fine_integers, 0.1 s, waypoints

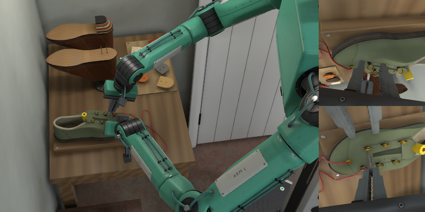R 657 -106 132, 34 5 -94, 91 22 35, 4. L 643 -28 119, 41 -57 -72, 91 21 35, 26. Base. Camera 414 937 1450, 5 -63 -78, -100 -8 0
65672,-10634,13165,17918,22519,3787,444,64303,-2834,11899,15974,17660,-2042,2557,0,0,0

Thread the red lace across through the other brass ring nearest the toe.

65656,-10435,12965,17932,22536,3787,0,64303,-2834,11699,15977,17659,-2036,2557,43,23,-1
